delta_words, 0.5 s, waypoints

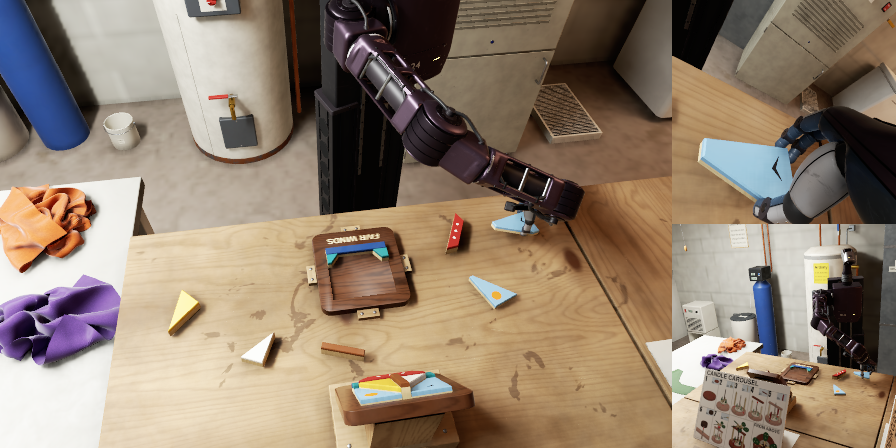R 414 820 672, 0 100 0, 24 0 97, 45, tips 13 10 105, 21 70 105, 5 65 105, -8 34 50, -18 33 45. Base. Camera 874, 0 78 63, 100 0 0

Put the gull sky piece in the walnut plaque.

R left 118 up 9 near 54 cw 37 close 15t501517498i498489499m500494499r499501498l500501498 B500500500
